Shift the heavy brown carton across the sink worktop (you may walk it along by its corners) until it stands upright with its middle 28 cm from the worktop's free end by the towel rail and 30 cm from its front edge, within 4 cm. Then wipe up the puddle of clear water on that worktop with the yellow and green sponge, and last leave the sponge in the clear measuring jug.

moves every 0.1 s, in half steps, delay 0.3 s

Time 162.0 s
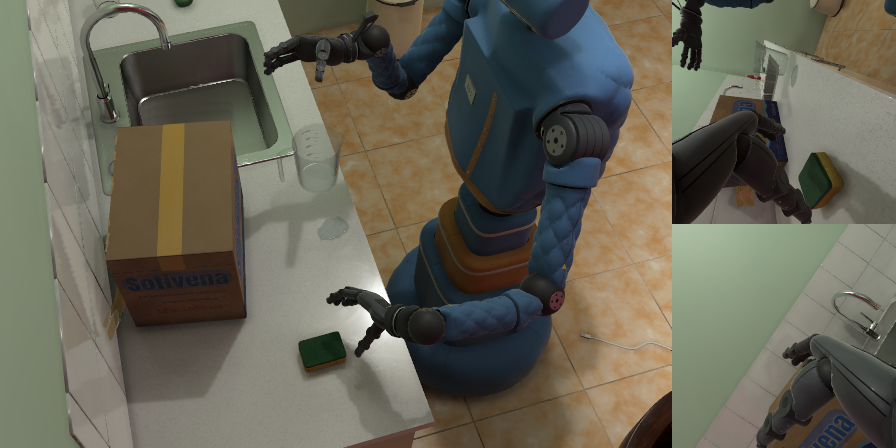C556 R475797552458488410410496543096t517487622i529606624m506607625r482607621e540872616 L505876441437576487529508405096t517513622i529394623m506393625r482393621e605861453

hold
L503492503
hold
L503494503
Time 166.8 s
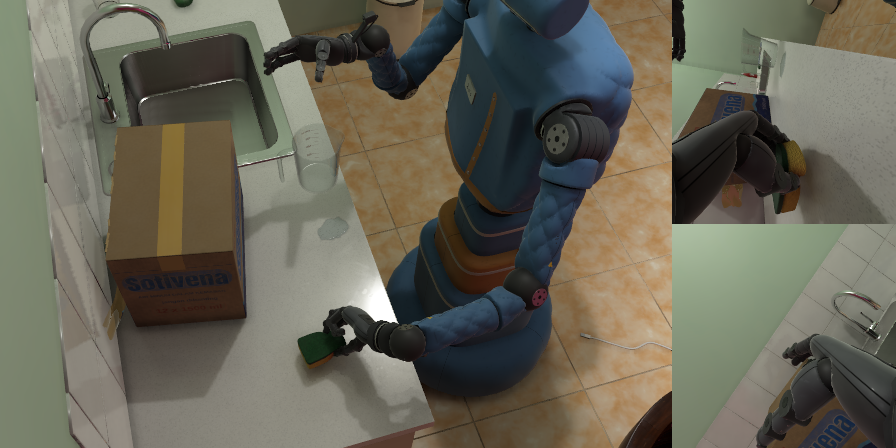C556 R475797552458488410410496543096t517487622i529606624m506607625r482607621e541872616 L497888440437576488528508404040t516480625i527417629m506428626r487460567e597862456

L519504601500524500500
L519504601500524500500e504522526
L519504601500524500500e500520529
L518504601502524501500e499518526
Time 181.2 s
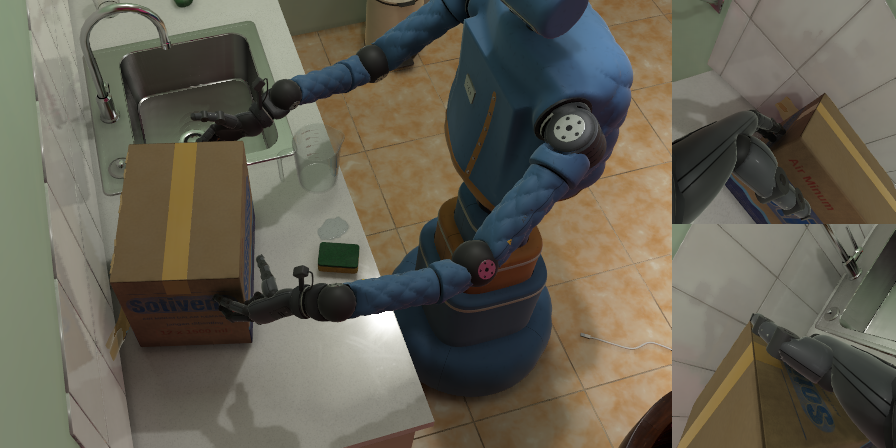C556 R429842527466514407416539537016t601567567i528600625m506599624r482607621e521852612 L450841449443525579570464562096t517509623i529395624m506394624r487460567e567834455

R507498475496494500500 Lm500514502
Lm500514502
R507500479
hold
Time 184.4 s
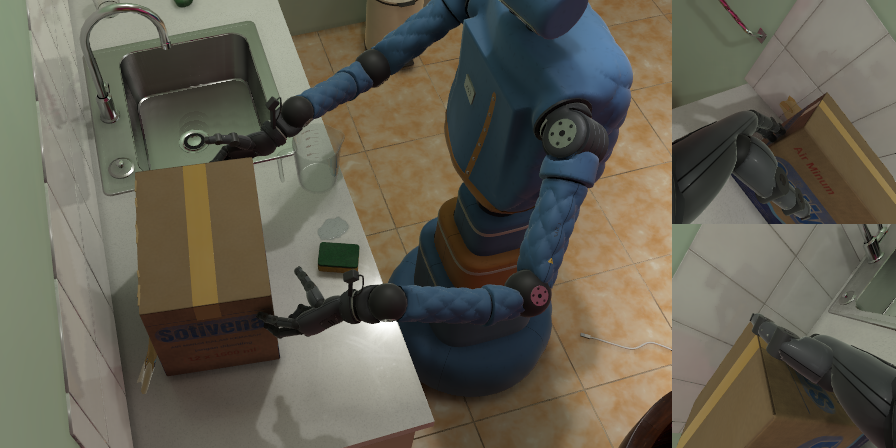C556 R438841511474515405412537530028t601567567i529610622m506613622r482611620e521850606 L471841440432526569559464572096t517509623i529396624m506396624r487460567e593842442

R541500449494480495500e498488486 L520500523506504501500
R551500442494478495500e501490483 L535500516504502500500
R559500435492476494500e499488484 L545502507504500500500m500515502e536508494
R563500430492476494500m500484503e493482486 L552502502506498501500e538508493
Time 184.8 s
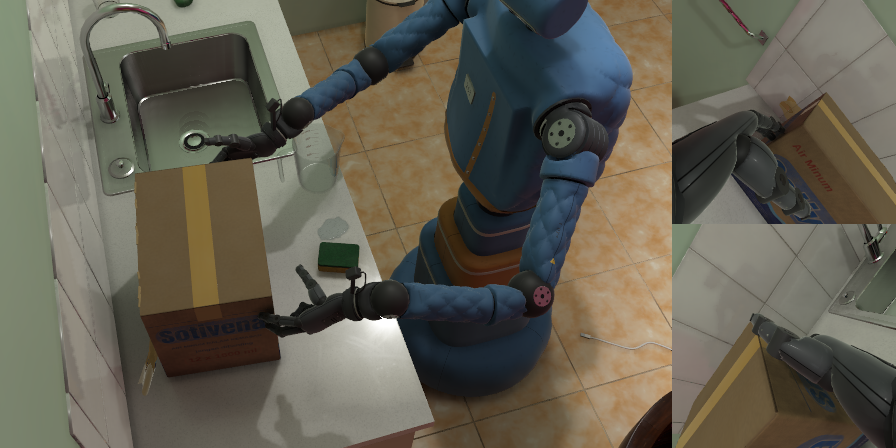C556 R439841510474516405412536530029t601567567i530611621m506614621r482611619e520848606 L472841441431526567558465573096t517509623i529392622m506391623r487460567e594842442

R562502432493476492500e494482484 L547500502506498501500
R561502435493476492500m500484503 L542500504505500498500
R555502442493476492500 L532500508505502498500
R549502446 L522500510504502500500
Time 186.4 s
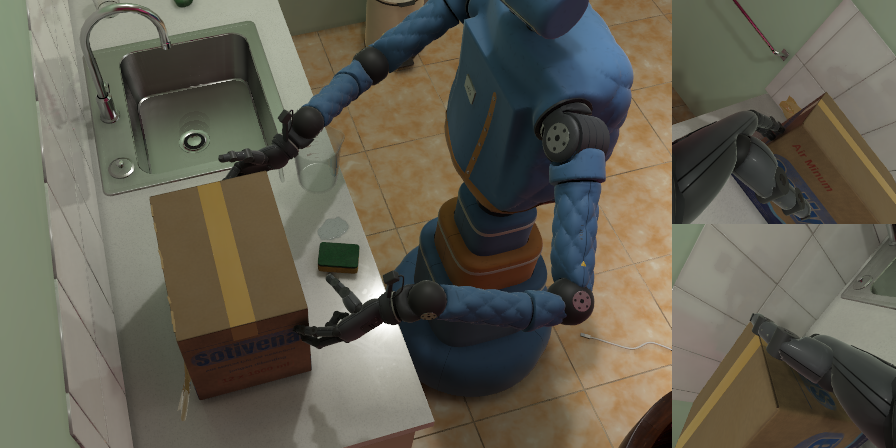C556 R448841499484516403409536521030t601567567i530613621m506615620r481613619e519846604 L488841435424527560550465579096t517509623i529392622m506392623r487460567e612841437

R563502445494478493500e501490483 L542502508504502500500
R570502440493478492500e503490479 L549500503506500501500
R573500437493478492500e499486482 L548500500504500500500
R570500440493476492500e498484481 L543502502504500500500
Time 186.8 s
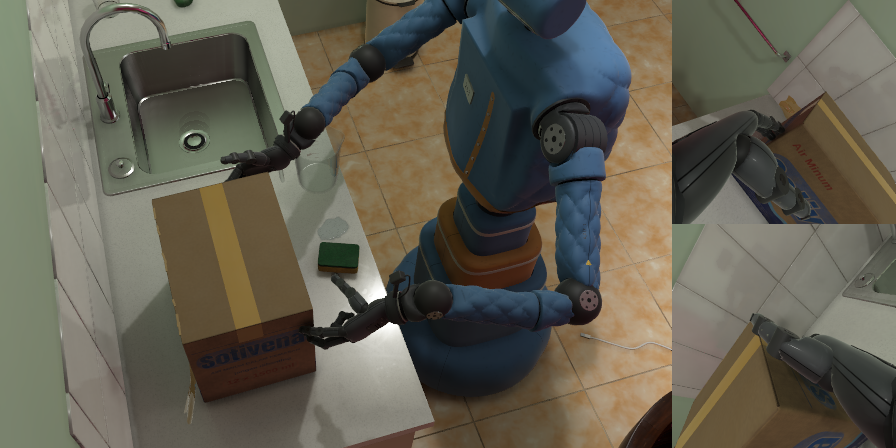C556 R450841498485516403409536520031t601567567i530613620m506616620r481613619e518844605 L491841435424526559549465580096t517509623i529392622m506391623r487460567e616840436

R565500444e500486480 L537502506504500500500
R559500448493480492500e499486482 L527500508504502500500
R552500458493480492500m500485503e496486489 L521500507
R541500477e490486507 L513500506504504500500
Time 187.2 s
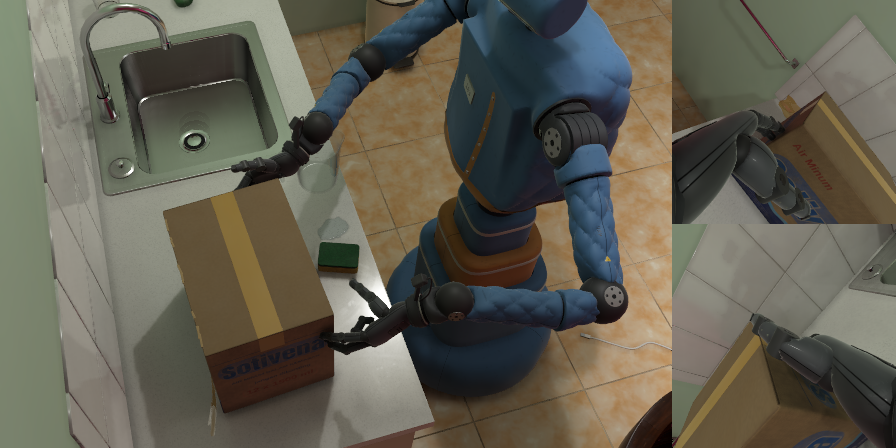C556 R456841493490516402408536516031t601567567i530613620m506616620r481614618e517843604 L501841432421526555546465582096t517509623i529392622m506391623r487460567e627835434

R531500495 L510500502
R522502506 L510500498m500514502
R517500512i499492503 L511498494m500513502
R510498518r500498501 L510498492
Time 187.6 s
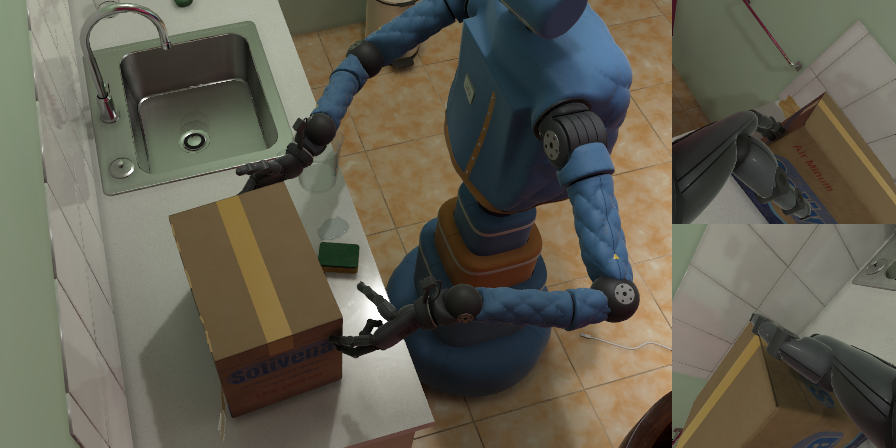C556 R459841492493516401408536513030t601567567i530612621m506614620r481613619e516841605 L504841430420526554545464582096t517509623i529394623m506394623r487460567e631832434

R505498518i500496501r500499500 L509496489m500508502
R503498512m500498500 Lm500501501
Ri500498500m500497500 Lm500492500
Rm500497500 Lm500491499
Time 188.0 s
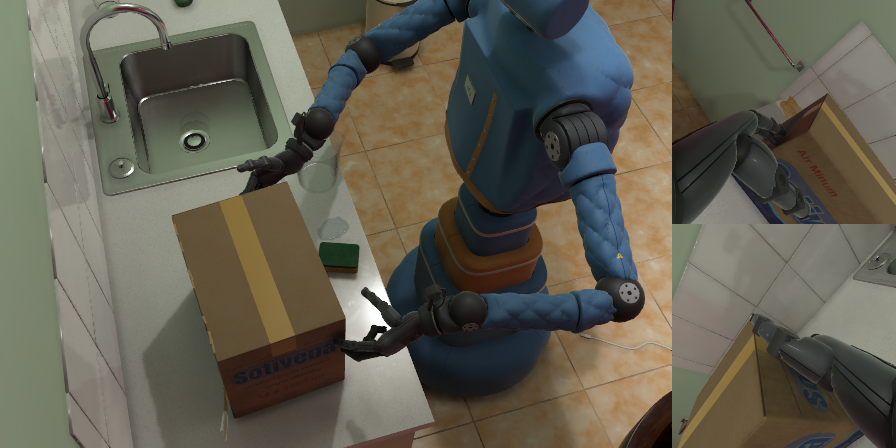C556 R460841495497514401408539508019t601567567i529603625m506603623r482608621e515842610 L506842427421525556546464581091t517509623i529399625m506404625r487460567e632830433

hold
hold
Lm500499499
R504496502 L505498503
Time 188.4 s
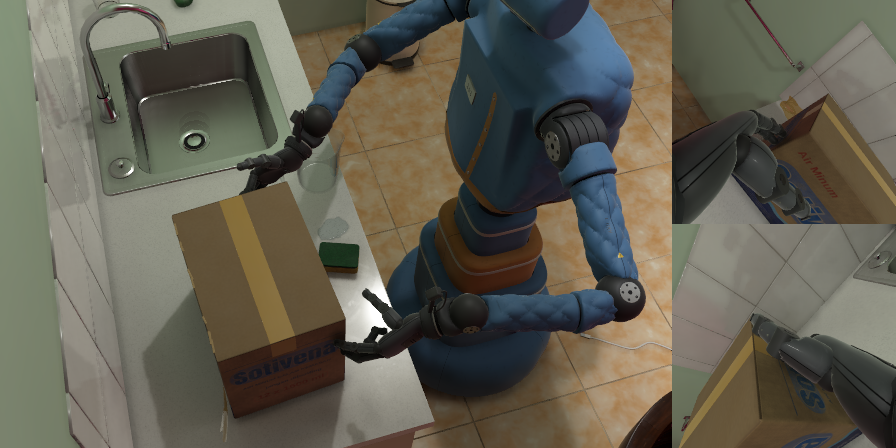C556 R460841496499513401408539507015t601567567i528598626m506600623r482607621e514842611 L506842426421525556546463581094t517509623i529399625m506398626r487460567e632829433

L505500503
hold
hold
R496482529502500501500 L527494490
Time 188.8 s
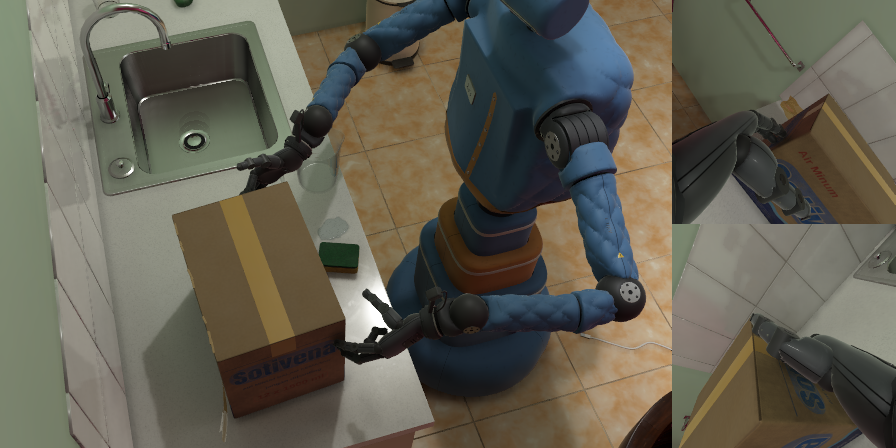C556 R460841496499513401408539507015t601567567i528598626m506599623r482607621e514842611 L506842426421525556546463581095t517509623i529399625m506397625r487460567e633829433

R489470557505498504500e480482548 L549488479500502500500e537484501
R495474579512496512500e477476573 L561478486500506500500
R506492587522492519500 L564470499500508500500
R515504582527490523500 L564462505499508502500
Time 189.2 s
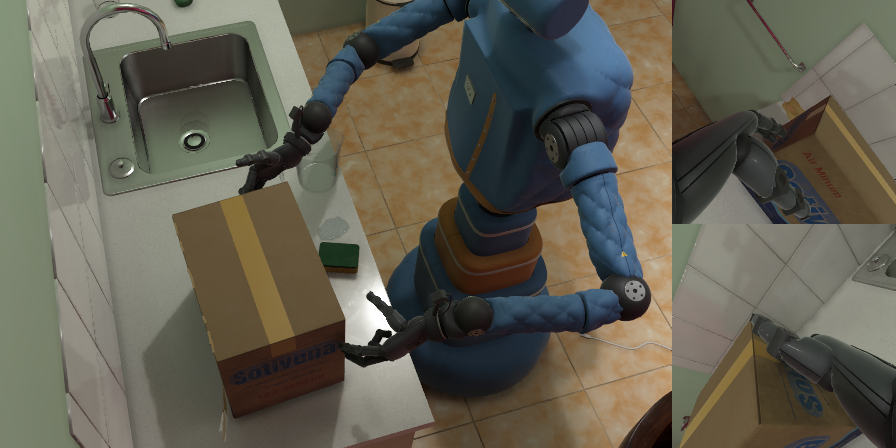C556 R459839499499515401408539507014t601567567i528596626m506599623r482607621e514841613 L510842424421525556546463581095t517509623i529399625m506397624r487460567e635828433

R519514573529490524500 L564460510499510502500
R520518566529490524500 L566460510500512500500
R520516566528490526500e499480564 L563460511500510500500
R519516568529492524500e501478564 L556464512500510500500
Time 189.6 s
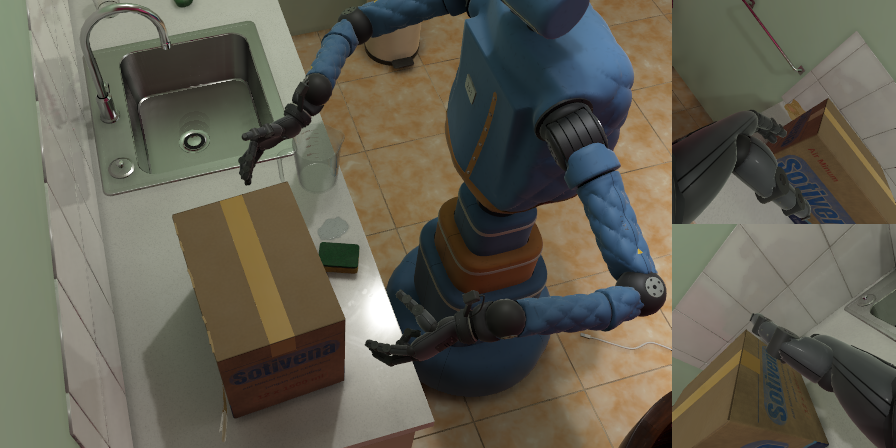C556 R461839517501531405403524507014t601567567i528596626m506599623r482607621e510837630 L524835423424525560550463578095t517509623i529399625m506397624r487460567e644832437

R521516569527492523500e505478562 L546470510500508500500
R522518567527490523500 L527482508500506500500
R521516565529490524500 L509490504
R522518557529490524500
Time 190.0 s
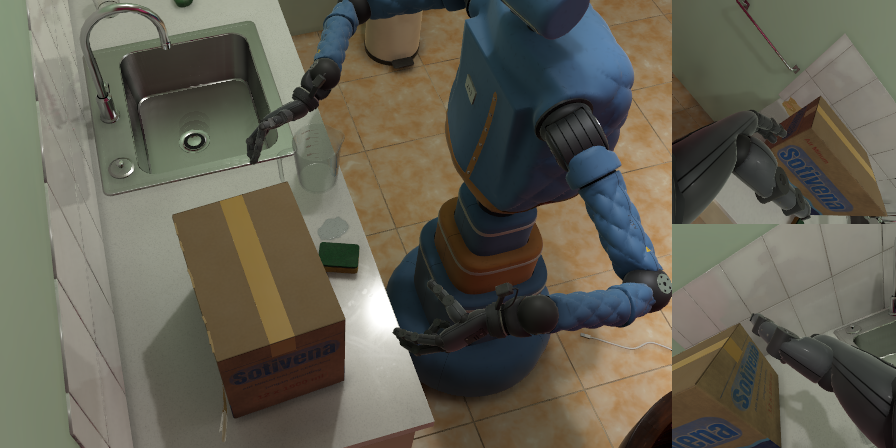C556 R465844531499550413400504504014t601567567i528596626m506599623r482607621e510834645 L537828425429525566556463575095t517509623i529399625m506397624r487460567e650838442

R525518547527488523500
R528516526527486523500
R530514503525484522500
R533514480526482521500
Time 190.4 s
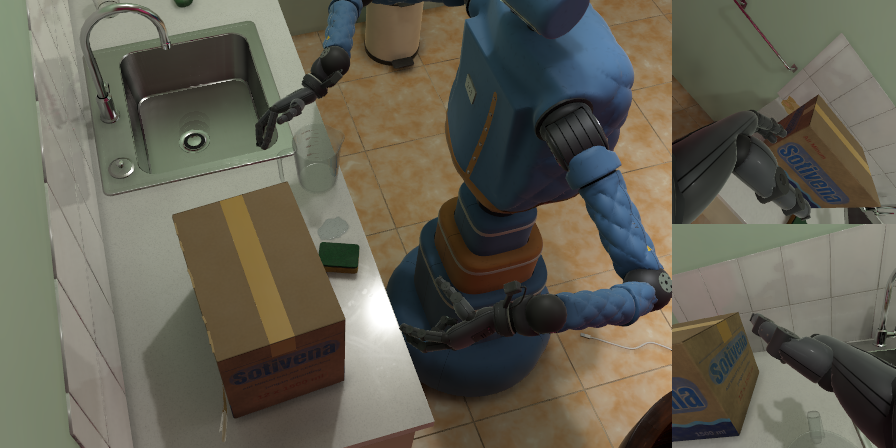C556 R469849545494567426401485495014t601567567i528596626m506599623r482607621e512830657 L539827425430525567557463573095t517509623i529399625m506397624r487460567e651839443

R536514466526480521500e482486467
R536514459524480520500e480484458
R536514459523480522500
R535514461523480522500
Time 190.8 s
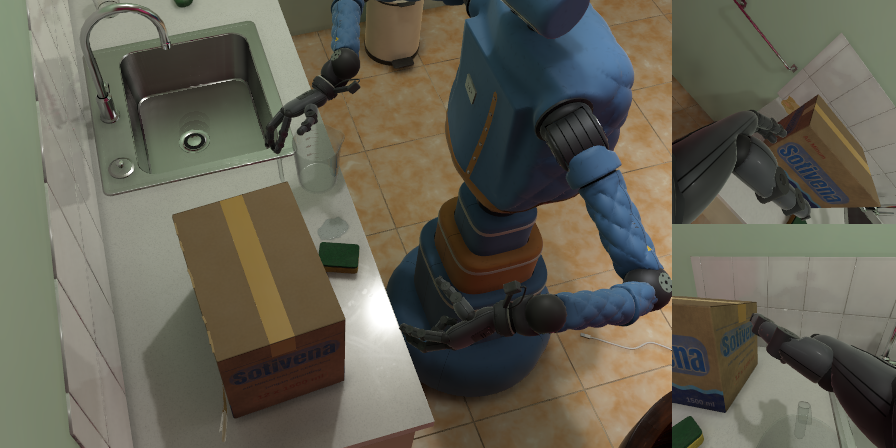C556 R474853545490577437406473481014t601567567i528596626m506599623r482607621e512828658 L539827425430525567557463573095t517509623i529399625m506397624r487460567e651839443

R535514461524480520500
R536514459524480520500
R536514459525480522500
R535516461525480522500e488482444
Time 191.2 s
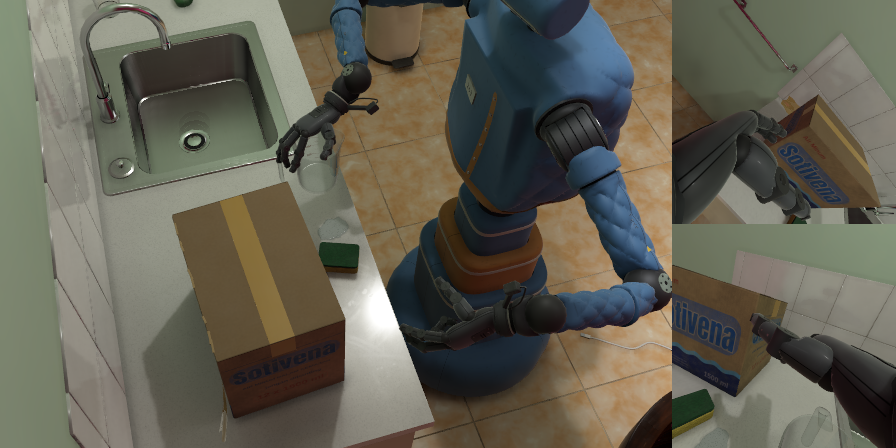C556 R483857535485586452417463459014t601567567i528596626m506599623r482607621e508826649 L538827425430525567557463573095t517509623i529399625m506397624r487460567e651839443

R535516461524480520500e489480442
R538514460524480520500e493482439
R538516460524480520500e495484438
R538514460523480522500e499482436
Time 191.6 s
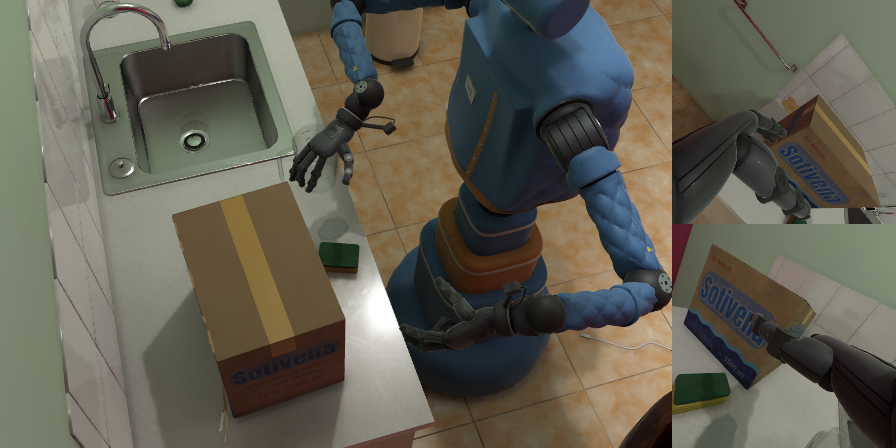C556 R490861526477591466431460440014t601567567i528596626m506599623r482607621e506823637 L538827425430525567557463573095t517509623i529399625m506397624r487460567e651839443

R537516462523480522500
R538514460523480522500
R537518462524480520500
R538516460524480520500
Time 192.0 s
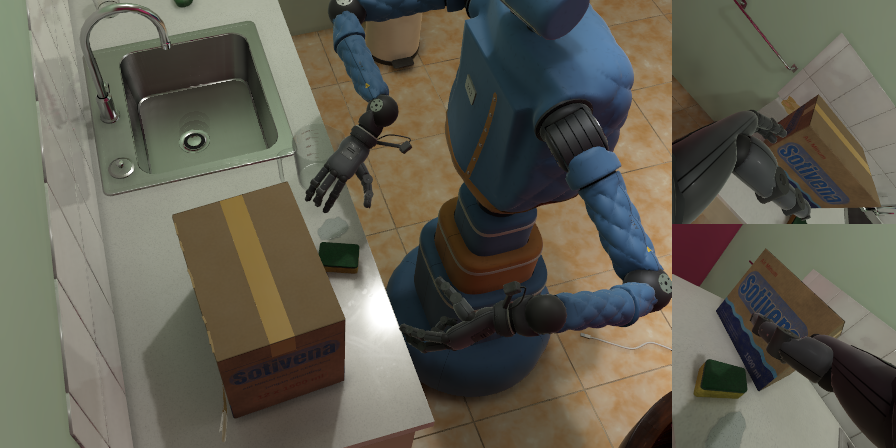C556 R498865517466592479448463423014t601567567i528596626m506599623r482607621e505819624 L538827425430525567557463573095t517509623i529399625m506397624r487460567e651839443

R537516462523480522500
R537516462523480522500e519480430
R537516462524480520500e523496436
R537516462524480520500e527522442
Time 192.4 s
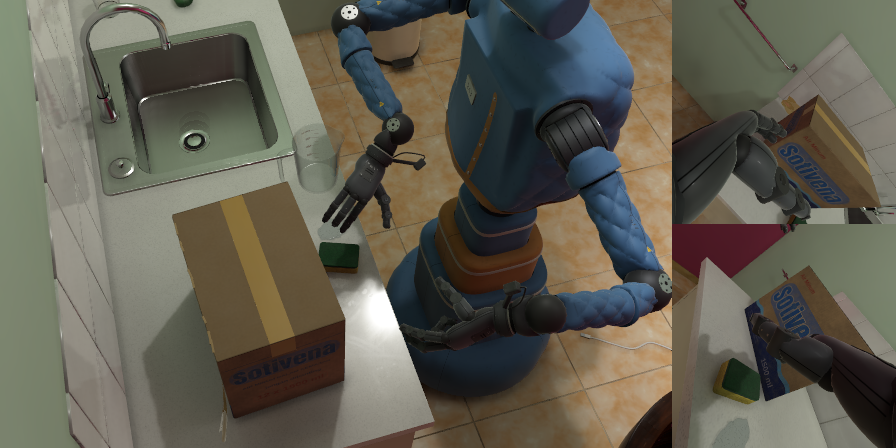C556 R505869509454588489466471410014t601567567i528596626m506599623r482607621e506816610 L538827425430525567557463573095t517509623i529399625m506397624r487460567e651839443

R536516464522482519500e530538450
R529514470518484517500e527536460
R523510478514488513500e522528471
R513504491507494508500e511516485
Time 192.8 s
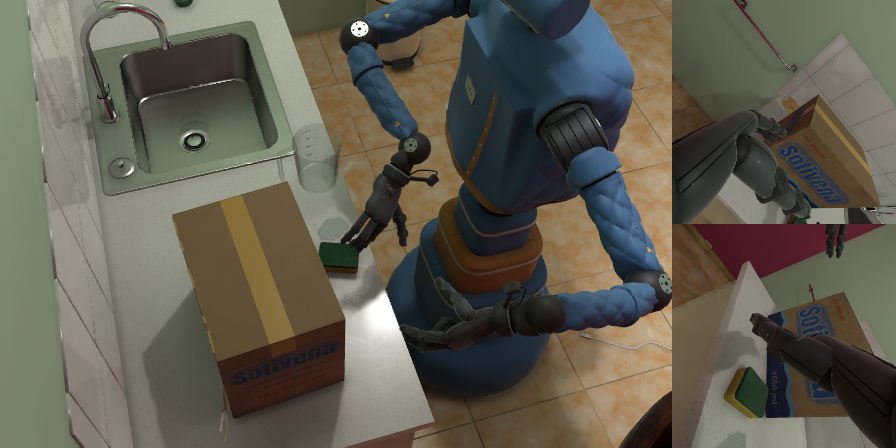C556 R512873501443582496482483403014t601567567i528596626m506599623r482607621e511816596 L539827425430525567557463573095t517509623i529399625m506397624r487460567e651839443

Re504506495
hold
hold
hold
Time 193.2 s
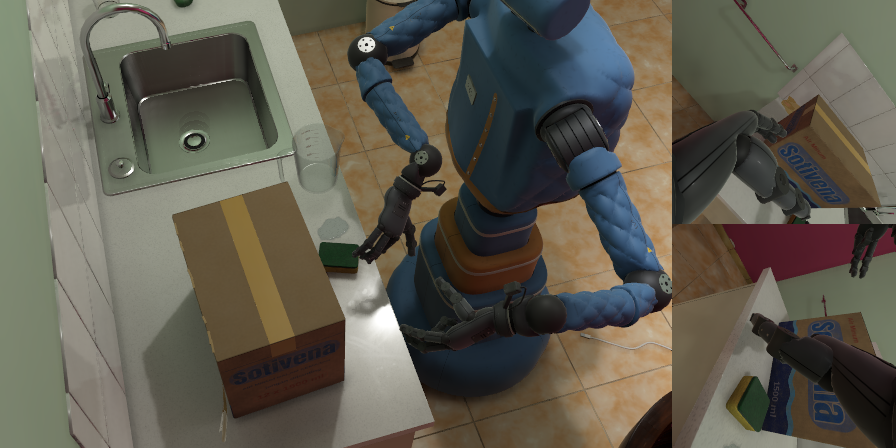C556 R516876496435576500492493401014t601567567i528596626m506599623r482607621e516822590 L539827425430525567557463573095t517509623i529399625m506397624r487460567e651839443

hold
L501496503
L498496504
hold
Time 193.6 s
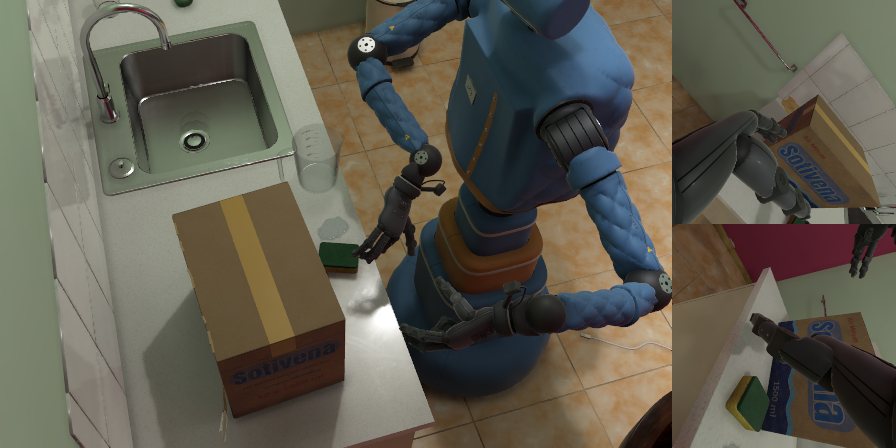C556 R516876496435576500492492401014t601567567i528596626m506599623r482607621e516822590 L539827425430525567557463573095t517509623i529399625m506397624r487460567e651839443

hold
hold
Rt500497503i500504499
Rt499479519i501506498m500501500r501492502
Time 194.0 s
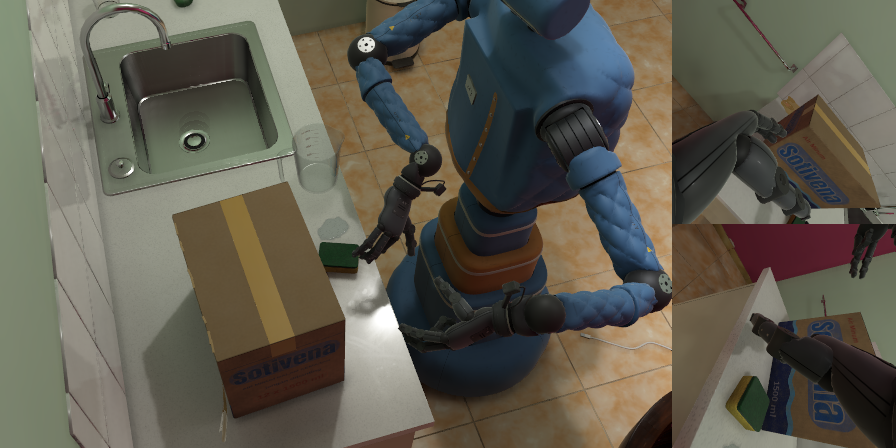C556 R516876496435576500491492401014t601567567i528596626m506599623r482607621e516822590 L538827425430525567557463573095t517509623i529399625m506397624r487460567e651839443

Rt485457539i501507498m500504501r503468498
Rt458442548i501507498m500507502r505441475
Rt426442538i501507498m500507502r504444450
Rt430459518m500504501r502467453
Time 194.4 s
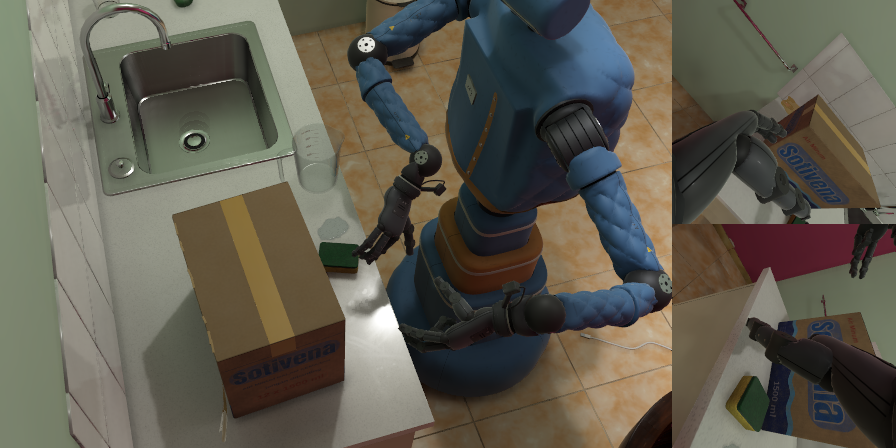C556 R516876496435576500491492401026t601556578i528599626m506599623r482603622e516822590 L538827425430525567557463573095t517509623i529399625m506397624r487460567e651839443

Rr500491472
Rt481492498
Rt493497499r500500494
hold
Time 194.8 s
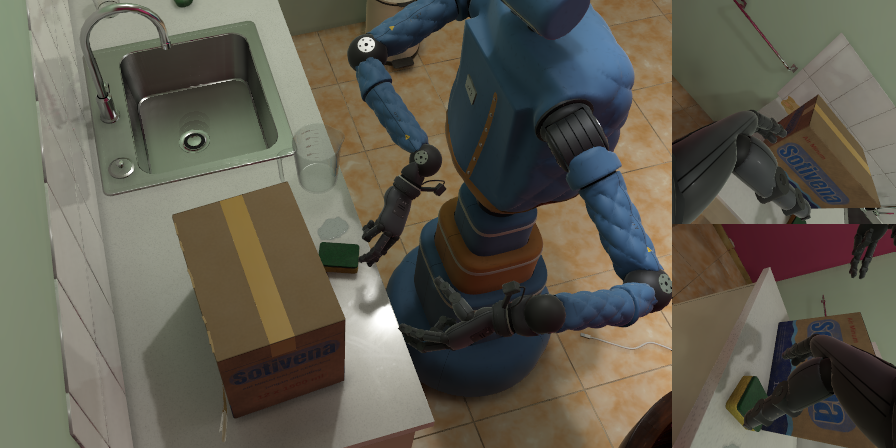C556 R516876496435576500491492401094t537495624i529605624m506607625r487541579e516822590 L538827425430525567557463573095t517509623i529399625m506397624r487460567e651839443

Rr500500497
R499500502t500503501i500497501m500497500
R488518503t500505502i500498501m500498500e504532511
R476536504500498500500t500516504i500493502m500493501r500500498e509562519
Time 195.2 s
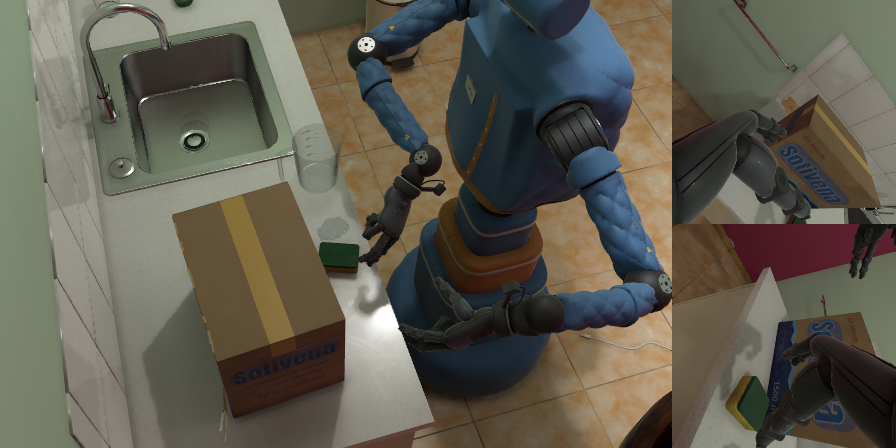C556 R516876496435576500491492401096t517487622i529605624m506607625r487540567e516822590 L538827425430525567557463573095t517509623i529399625m506397624r487460567e651839443

R471548506t500503501i500499500m500497500r500501500e513574524
R471550506t500509502i500496501m500496500r500500499e519570522
R478546505t500495498i500502499m500500499r500500501e521560516
R487540505t500496499e522552510
